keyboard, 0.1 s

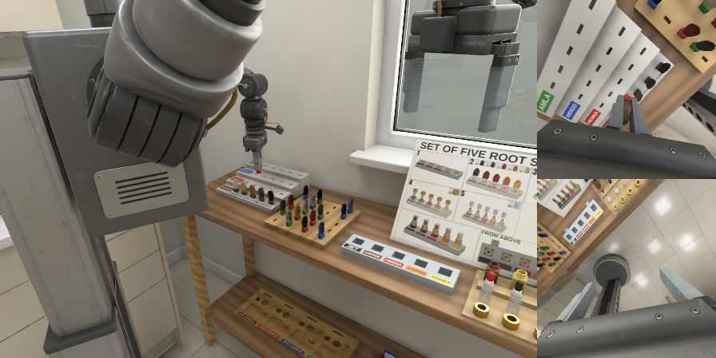R 226 113 436, 0 100 0, 38 0 -92, 110. L -64 454 1126, 0 100 0, -28 0 -96, 11. Base. Camera 584, -2 41 91, 100 6 0

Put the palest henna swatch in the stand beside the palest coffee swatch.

L> a11 f1 w15 e4 x11
